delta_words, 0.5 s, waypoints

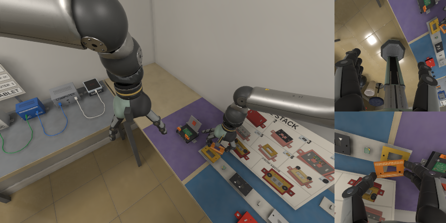R 256 639 382, -2 100 1, -82 -2 57, 62, tips 0 -41 145, 23 39 147, 0 39 147, -23 98 133. L -86 358 266, 0 100 0, 100 0 0, 126, tips 0 76 145, 23 -74 147, 0 -74 147, -23 -74 147. Base. Camera 1584, 0 72 69, 100 0 0

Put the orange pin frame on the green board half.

R left 103 down 23 away 113 tipaway 1 cw 13 close 3t500502500i500500500m500499500r500501500 L left 1 tipaway 0 B500500500
